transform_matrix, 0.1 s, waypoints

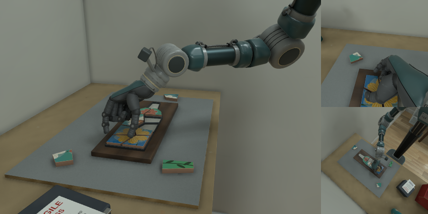R 536 -53 58, 4 52 -86, 98 -18 -6, 38, tips 14 10 124, 15 80 125, 7 44 74, -10 40 66, -21 39 59. Base. Camera 276 502 354, 24 -90 -36, -97 -26 0
matrix: 0.189 0.981 0.042 0.536 0.837 -0.183 0.517 -0.053 0.514 -0.063 -0.855 0.058; gripper: 0.038; thumb: 0.014 0.010 0.124; index: 0.015 0.080 0.125; middle: 0.007 0.044 0.074; ring: -0.010 0.040 0.066; little: -0.021 0.039 0.059
base: 0.000 0.000 0.000

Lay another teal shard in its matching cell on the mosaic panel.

matrix: 0.393 0.908 0.148 0.504 0.800 -0.417 0.433 -0.042 0.454 -0.052 -0.889 0.072; gripper: 0.035; thumb: 0.015 0.013 0.124; index: 0.015 0.080 0.126; ring: -0.010 0.040 0.065
